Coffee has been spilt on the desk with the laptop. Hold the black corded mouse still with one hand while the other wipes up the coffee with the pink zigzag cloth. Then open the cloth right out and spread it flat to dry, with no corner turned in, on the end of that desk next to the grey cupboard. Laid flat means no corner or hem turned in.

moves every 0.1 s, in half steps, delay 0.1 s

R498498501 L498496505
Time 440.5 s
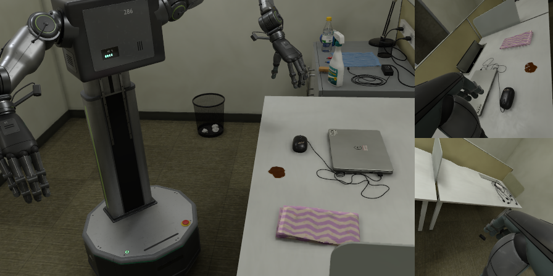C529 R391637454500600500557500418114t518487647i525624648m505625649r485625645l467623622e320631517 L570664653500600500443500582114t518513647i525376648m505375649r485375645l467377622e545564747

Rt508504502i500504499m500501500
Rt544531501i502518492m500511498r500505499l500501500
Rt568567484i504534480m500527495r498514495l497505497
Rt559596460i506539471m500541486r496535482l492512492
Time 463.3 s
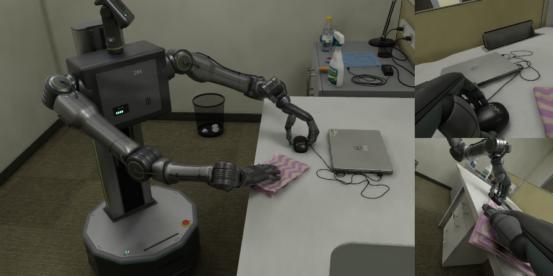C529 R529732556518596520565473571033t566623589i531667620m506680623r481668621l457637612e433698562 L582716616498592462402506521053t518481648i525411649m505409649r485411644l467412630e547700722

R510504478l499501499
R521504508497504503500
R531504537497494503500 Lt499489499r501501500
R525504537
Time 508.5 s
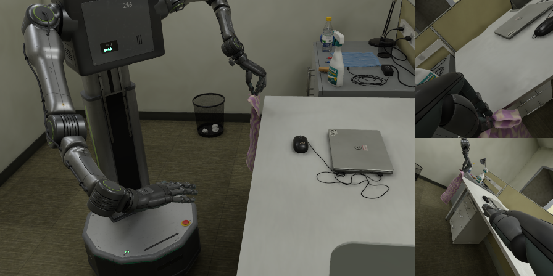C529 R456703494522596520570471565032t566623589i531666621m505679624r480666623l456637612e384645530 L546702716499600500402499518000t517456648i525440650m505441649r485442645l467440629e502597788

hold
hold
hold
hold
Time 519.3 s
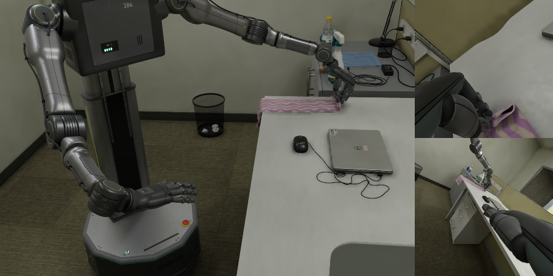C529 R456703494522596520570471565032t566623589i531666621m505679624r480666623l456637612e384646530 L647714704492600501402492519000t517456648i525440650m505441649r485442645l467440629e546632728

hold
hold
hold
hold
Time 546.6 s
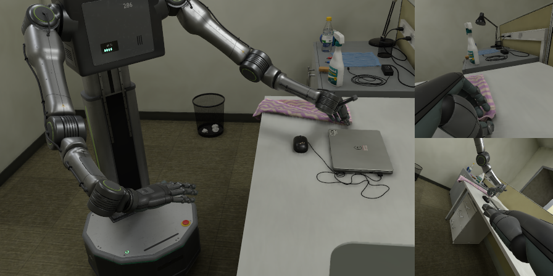C529 R456703494522596520570471565032t566623589i531666621m505679624r480666623l456637612e383646530 L638714654549586515495521402024t518466648i525424649m504424649r485424645l467421631e540649662

L491492493491510504500r500497500
L492484492491510504500
L490472491493510505500
L491456493496510506500
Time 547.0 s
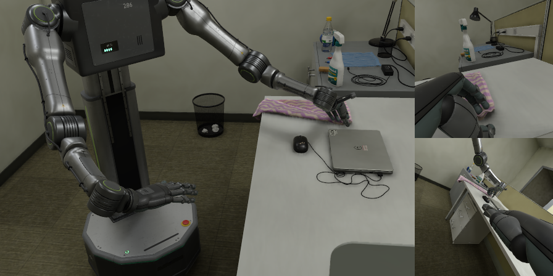C529 R456703494522596520570471565032t566623589i531666621m505679624r480666623l456637612e383646530 L637713652547588508489516402031t518469648i525420650m504420649r485420645l467418630e539652668

L488444498499510507500t500499500
L489440505501512508500
L488446512502516510500
L488460523504524509500
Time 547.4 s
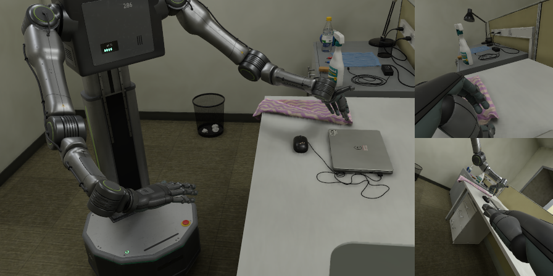C529 R456703494522596520570471565032t566623589i531666621m505679624r480666623l456637612e384646530 L635705652544590505482514403030t518468648i525420650m504420649r485420645l467418630e539653675

L486472532506532508500
L483482542508538509500
L481486547509542511500
L482486549509544511500
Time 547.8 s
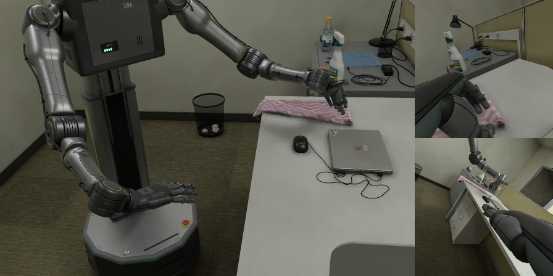C529 R457703494522596520570470565032t566623589i531666621m505679624r480666623l456637612e384646530 L633700657539592501464517408030t518468648i525420650m504420649r485420645l467418630e539655688

L482486549509544511500
L480486550509544511500
L480488550509544511500
L480490550508544509500
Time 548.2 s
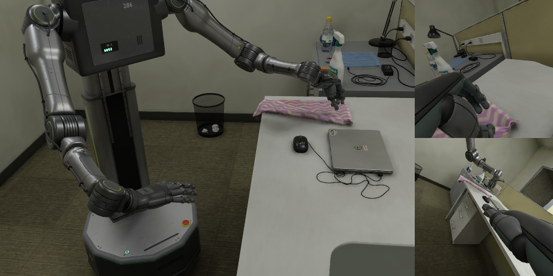C529 R456703494522596520570470565032t566623589i531666621m505679624r480666623l456637612e384646530 L630699665533594497440518422030t518468648i525420650m504420649r485420645l467418630e537655707

L480492548510544509500
L480498548511544506500
L479504546512544503500
L477510547511546500500
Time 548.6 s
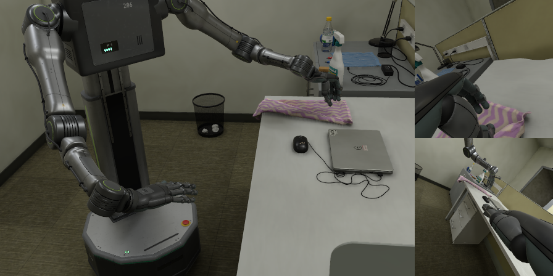C529 R456703494522596520570471565032t566623589i531666621m505679624r480666623l456637612e384646530 L627698673527596496422520441030t518468648i525420650m504420649r485420645l467417630e535650724

L477512547510546498500
L475514548510546498500
L476514545513544499500
L476514545513544499500
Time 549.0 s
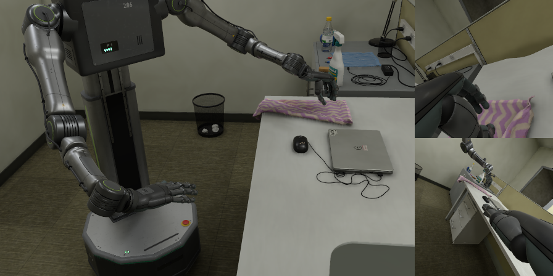C529 R456703494522596520570471565032t566623589i531666621m505679624r480666623l456637612e384646530 L624701681527596495409523465030t518468648i525420650m504420649r485420645l467417630e530645740

L476514545513544499500
L475514548512544497500
L474514546512544497500
L477512543510542498500
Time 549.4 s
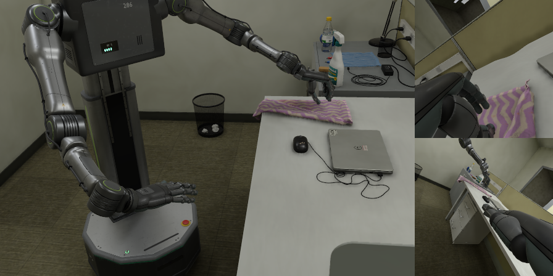C529 R456703494522596520570471565032t566623589i531666621m505679624r480666623l456637612e384646530 L620704689526596496404526492030t518468648i525420650m504420649r485420645l467417630e526638752

L480510539508538499500
L485508531506530499500
L488506523506520499500
L492502512504512498500
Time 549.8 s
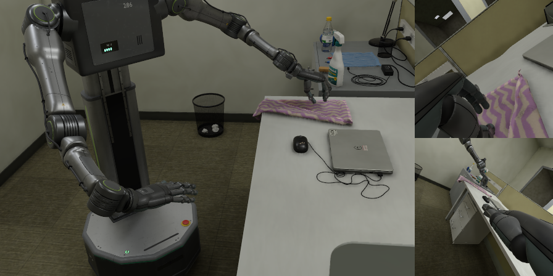C529 R456703494522596520570471565032t566623589i531666621m505679624r480666623l456637612e384646530 L617706695526596495405526514030t518468648i525420650m504420649r485420645l467417630e523632760

hold
L497496503500502500500
hold
hold
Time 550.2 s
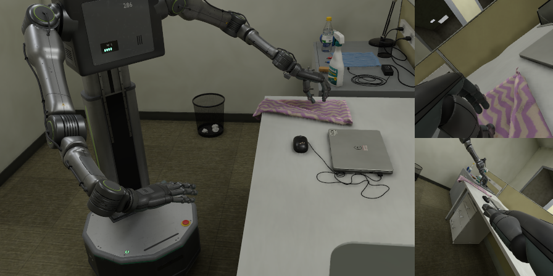C529 R456703494522596520570471565032t566623589i531666621m505679624r480666623l456637612e384646530 L617707696526596495405527518030t518468648i525420650m504420649r485420645l467418630e522630762

hold
Lt506516501i499496500m501495500r501494500l501492500
Lt505520501i499491501m501492502r502492502
Lt505517502m501492502r501492501l501492500
Lt505510501i501492501m500492502r500492501l501492499
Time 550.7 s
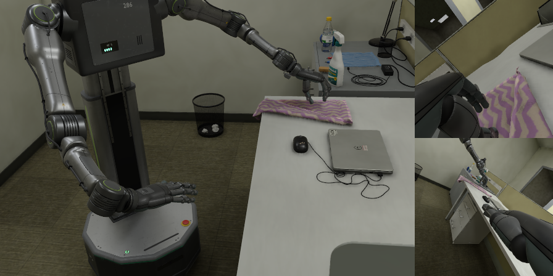C529 R456703494522596520570471565032t566623589i531666621m505679624r480666623l456637612e384646530 L617707696526596495405526517046t522480649i524416650m505416650r486415646l468411630e522630762

Lt506508501i502491501m500491502r499492501l501492499
Lt505509500i501491500m500491501r499492501l501492499
Lt505510499i501491500m500491501r499492500l500493499
Lt505510499i500491500m500491501r499491500l499493499
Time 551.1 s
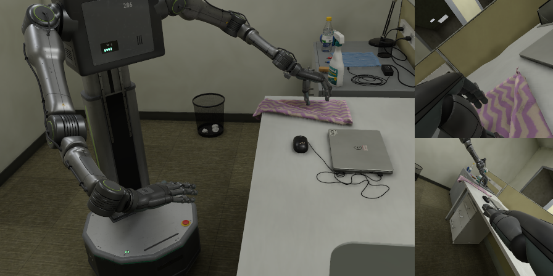C529 R456703494522596520570471565032t566623589i531666621m505679624r480666623l456637612e384646530 L617707696526596495405526517071t528494650i526405651m505405652r486404647l469402629e522630762

Lt505510499i501491500m500491501r499491500l499493498
Lt506509498i501491499m500491500r500491500l499493498
Lt507508497i501491499m500491500r500491499l499493498
Lt507506498i500491499m500491500r500491499l498493498
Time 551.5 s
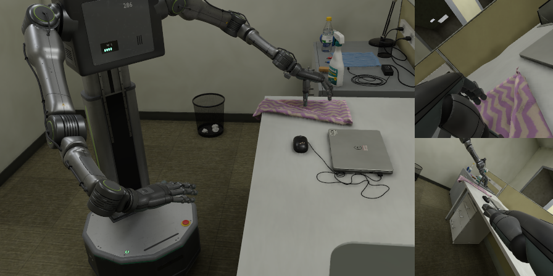C529 R456703494522596520570471565032t566623589i531666621m505679624r480666623l456637612e384646530 L617707696526596495405526517095t535507649i526393651m505393653r484393647l468393627e522630762

Lt506504498i500491498m500491499r499491499l498493498
Lt506501499i500491498m500491499r499491499l498493497
Lt506500499i501491498m500491499r499491498l499493497
Lt506500499i501492498m500491499r499491498l499493497
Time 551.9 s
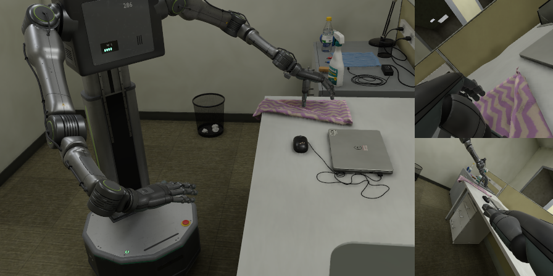C529 R456703494522596520570471565032t566623589i531666621m505679624r480666623l456637612e384646530 L617707696526596495405526517113t543512646i527381649m505381653r484382646l465384625e522630762

L500500500t507500498i501492497m500491498r499492498l498493497
Lt507500498i501492497m500491498r499492497l498494496
L499500498t505500499i500492497m500491498r500492497l498494496
Li500492497m500491498r500492497l498494496
